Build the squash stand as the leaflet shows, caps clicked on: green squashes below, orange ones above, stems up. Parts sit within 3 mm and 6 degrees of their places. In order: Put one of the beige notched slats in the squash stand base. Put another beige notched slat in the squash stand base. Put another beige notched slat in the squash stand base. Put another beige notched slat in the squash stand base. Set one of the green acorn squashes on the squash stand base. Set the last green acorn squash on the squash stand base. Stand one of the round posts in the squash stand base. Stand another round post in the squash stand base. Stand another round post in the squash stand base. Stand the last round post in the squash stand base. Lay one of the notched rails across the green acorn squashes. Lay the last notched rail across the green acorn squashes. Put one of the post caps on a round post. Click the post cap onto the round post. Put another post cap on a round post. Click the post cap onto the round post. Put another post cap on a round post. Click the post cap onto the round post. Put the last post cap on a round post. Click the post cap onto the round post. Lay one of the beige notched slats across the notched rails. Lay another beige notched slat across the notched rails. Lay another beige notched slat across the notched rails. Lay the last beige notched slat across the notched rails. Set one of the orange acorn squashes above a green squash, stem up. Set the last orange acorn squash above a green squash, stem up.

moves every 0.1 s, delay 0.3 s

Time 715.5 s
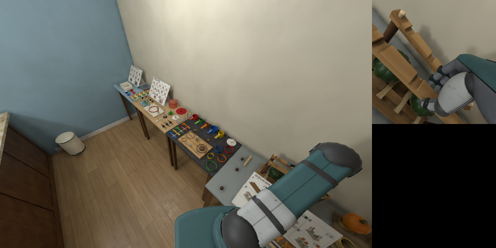C543 R680702337502598478571514569019t516528624i524562625m506561626e607582297

R500503500
R500506500
R500508500
R500507500
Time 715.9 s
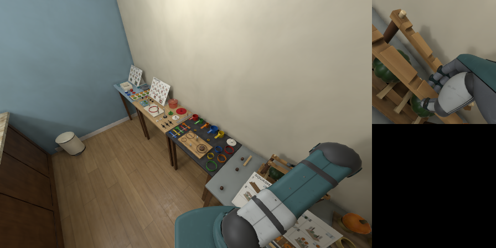C543 R680702337502598478571514569019t516528624i524562625m506561626e607582297

R500507500
R500506500
R500504500
hold
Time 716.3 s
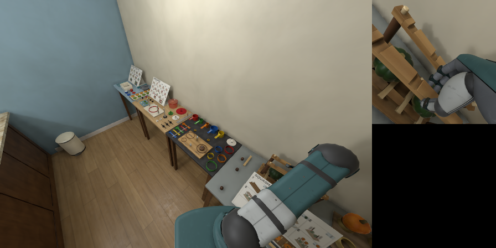C543 R680705337502598478571514569019t516528624i524562625m506561626e608584298

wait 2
Rt500513497i499493498m500494498
Rt501500500i500499500m500499500
Rt500498500i500502500m500502500
Rt500497500i500504500m500504500
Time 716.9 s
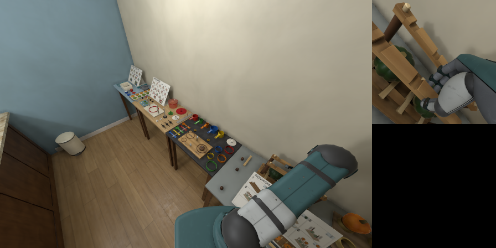C543 R680707337502598478571514569019t516528624i524562625m506561626e609585298

Rt500492499i500511499m500512499
Ri500510500
Rt500497500i499507500m500507500
Ri499502500
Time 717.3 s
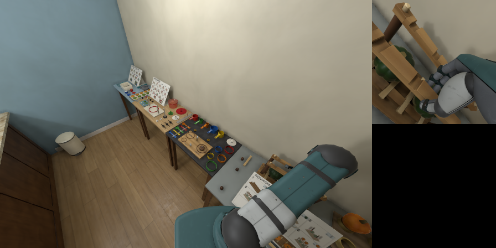C543 R680707337502598478571514569023t516525625i524563626m506563626e609585298

hold
Rm500499500
hold
hold
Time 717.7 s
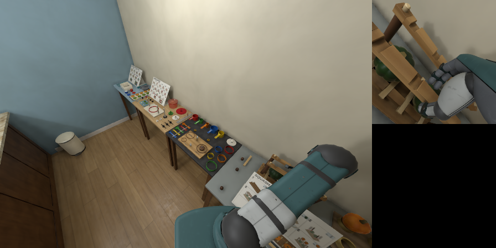C543 R680707337502598478571514569039t516520624i524573625m506574626e609585298

R499495500
R499489500
R500483500
R499482500
R493484500501500499500
R484487502m500501499
